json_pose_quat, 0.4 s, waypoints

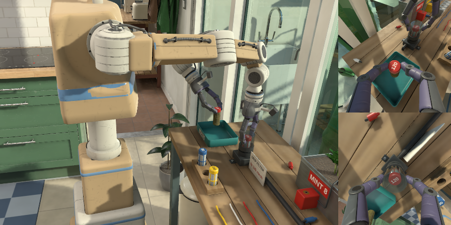R 501 -161 102, 0 0 -100, -83 -56 0, 43, tips 0 -30 145, 0 30 146. L 470 36 129, 45 -60 -66, -80 -60 0, 24, tips 0 20 146, 0 -20 146. Base. Camera -77 -1015 671, 28 86 -44, 95 -30 2
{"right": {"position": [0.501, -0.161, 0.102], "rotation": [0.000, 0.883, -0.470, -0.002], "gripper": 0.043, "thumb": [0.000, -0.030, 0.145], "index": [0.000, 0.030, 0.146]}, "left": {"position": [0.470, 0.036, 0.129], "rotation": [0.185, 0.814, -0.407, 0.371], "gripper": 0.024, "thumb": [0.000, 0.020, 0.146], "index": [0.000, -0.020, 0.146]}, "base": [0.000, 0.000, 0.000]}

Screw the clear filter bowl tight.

{"right": {"position": [0.502, -0.162, 0.102], "rotation": [-0.001, 0.561, -0.828, 0.000], "gripper": 0.029, "thumb": [0.000, -0.002, 0.136], "index": [0.000, -0.009, 0.129]}, "left": {"rotation": [0.184, 0.814, -0.407, 0.371], "gripper": 0.009, "thumb": [0.000, 0.014, 0.144], "index": [0.000, -0.010, 0.143]}}
